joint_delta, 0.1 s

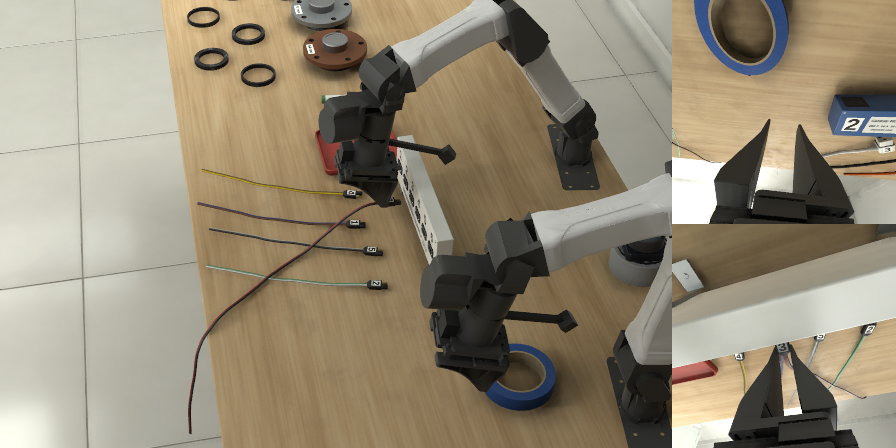R joints 26 33 72 65 92 19, 431 -109 68, 16 4 -99, -13 99 2, 16. L joints -6 -8 114 60 88 -3, 309 322 109, 25 -1 -97, -4 100 -2, 35. Camera 517 1321 1325, 0 -74 -68, -100 1 -1

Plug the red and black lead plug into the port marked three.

R505485524498500485490 L500500500500500500499
